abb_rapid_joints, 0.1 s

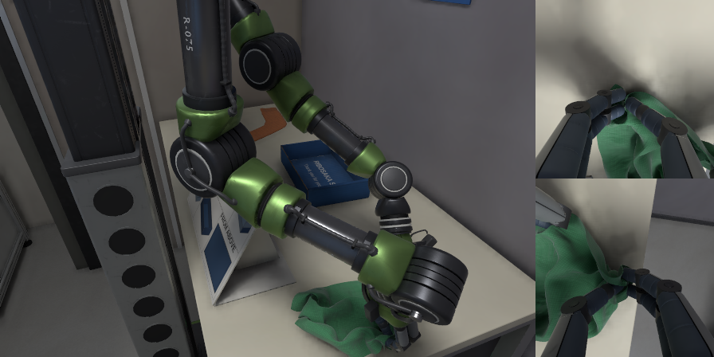R joints 49 -12 92 27 -108 24, 304 -368 51, 23 1 -97, 24 -97 5, 0, tips 0 -8 145, 12 3 146, -12 4 146. L joints -52 31 29 48 -42 99, 377 -251 20, 0 -1 -100, -21 -98 1, 0, tips 0 9 146, 12 -7 147, -12 -7 147. Torso joints 805. Base. Camera 0 -667 625, 23 81 -53, 95 -30 -4
T_ROB_R: MoveAbsJ [48.7,-12.3,91.8,26.7,-108.1,24.1], vmax, fine, tool0;
T_ROB_R: g_MoveTo 0.0;
T_ROB_R: Set_thumb [0.0,-8.1,144.5];
T_ROB_R: Set_index [11.5,3.4,145.7];
T_ROB_R: Set_middle [-11.5,3.6,146.0];
T_ROB_L: MoveAbsJ [-52.2,31.1,29.2,47.7,-42.0,98.6], vmax, fine, tool0;
T_ROB_L: g_MoveTo 0.0;
T_ROB_L: Set_thumb [0.0,9.3,146.1];
T_ROB_L: Set_index [11.5,-7.4,147.1];
T_ROB_L: Set_middle [-11.5,-6.8,146.9];
Set_torso [804.7];
Set_base [0.0,0.0,0.0];

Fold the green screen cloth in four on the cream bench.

T_ROB_R: MoveAbsJ [48.8,-12.7,92.9,26.8,-108.7,24.4], vmax, fine, tool0;
T_ROB_R: Set_thumb [0.0,4.8,138.7];
T_ROB_R: Set_index [11.5,-6.0,141.3];
T_ROB_R: Set_middle [-11.5,-6.7,141.0];
T_ROB_L: MoveAbsJ [-52.2,29.8,32.5,46.2,-43.3,100.7], vmax, fine, tool0;
T_ROB_L: g_MoveTo 0.5;
T_ROB_L: Set_thumb [0.0,-1.5,141.3];
T_ROB_L: Set_index [11.5,0.6,144.1];
T_ROB_L: Set_middle [-11.5,0.0,144.1];
Set_torso [827.8];
Set_base [0.0,-0.1,0.0];
